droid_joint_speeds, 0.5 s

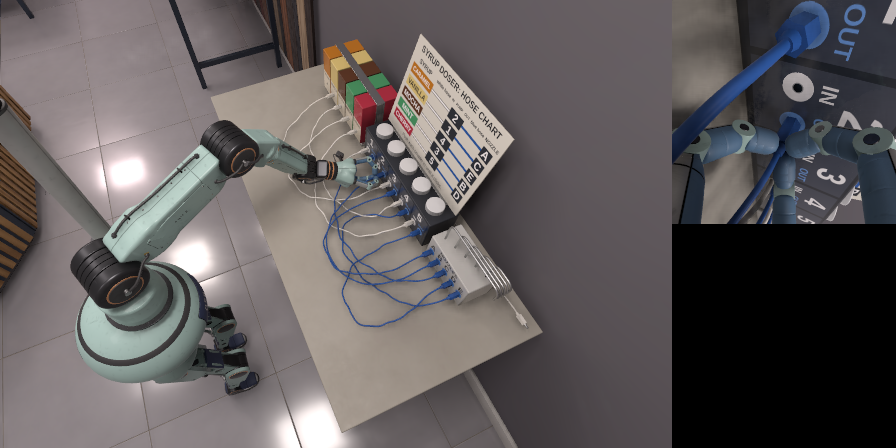R joints -22 64 81 52 -49 -8, 748 157 52, 91 -27 -33, 20 -41 89, 9, tips 0 -13 133, 9 5 131, -12 7 134. Torso joints 316. Base. Camera 317 -497 1086, 19 45 -87, 92 -40 -1

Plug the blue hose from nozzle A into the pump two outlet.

[-0.05, -0.16, 0.18, 0.04, -0.04, 0.01, 0.79, 0.000, -0.035, 0.008, 0.035, 0.019, 0.010, -0.032, 0.021, 0.012, 0.000, -0.001, 0.000, 0.000]
